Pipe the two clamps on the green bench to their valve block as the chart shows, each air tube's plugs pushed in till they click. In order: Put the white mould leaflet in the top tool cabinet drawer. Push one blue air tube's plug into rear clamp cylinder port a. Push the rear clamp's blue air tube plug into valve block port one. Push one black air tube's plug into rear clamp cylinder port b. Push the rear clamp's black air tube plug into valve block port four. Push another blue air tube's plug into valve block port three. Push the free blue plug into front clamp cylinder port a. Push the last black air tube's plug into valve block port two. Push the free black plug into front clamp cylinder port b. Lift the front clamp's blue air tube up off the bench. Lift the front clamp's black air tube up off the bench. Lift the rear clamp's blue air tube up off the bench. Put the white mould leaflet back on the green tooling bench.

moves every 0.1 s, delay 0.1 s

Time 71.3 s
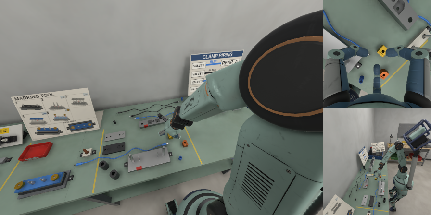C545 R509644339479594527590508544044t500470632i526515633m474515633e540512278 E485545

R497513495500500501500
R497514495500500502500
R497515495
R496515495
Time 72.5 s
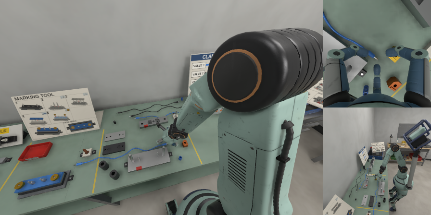C545 R506656335476593527589510544044t500470632i526515633m474515633e534517289 E485545

R497515495497499504500
R497515495497499504500
R499509497
hold
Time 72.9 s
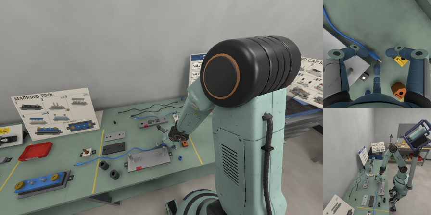C545 R505662333471593523588516545044t500470632i526515633m474515633e533520295 E485545

hold
hold
R500501500
R500502500
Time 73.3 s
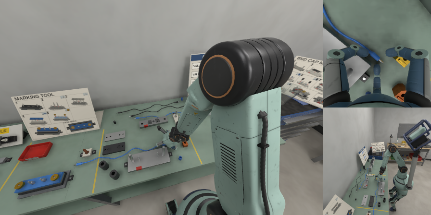C545 R505663333470593523588517545044t500470632i526515633m474515633e533521295 E485545

R500504500
R500505500
R500504500
R500500500
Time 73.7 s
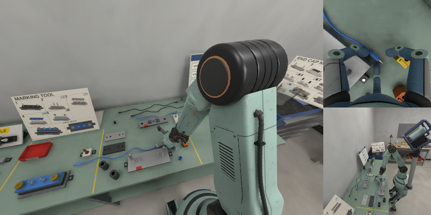C545 R505664333471593523588517545044t500470632i526515633m474515632e533522297 E485545

hold
Rm499501501
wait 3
R499500501
R496499506500502500500
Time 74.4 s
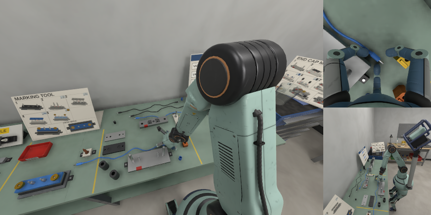C545 R505664333471593523588517545044t500470632i526515633m474515633e533522297 E485545

R493498512500505500500
R491498514500506500500
R491499514500506500500
R492499514500506500500
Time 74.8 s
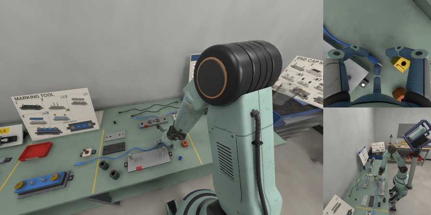C545 R503664337472593525590517539044t500470632i526515633m473515633e531522297 E485545

R492499515500506501500
R492499515500506501500
R493500515500507500500
R493500515501507500500
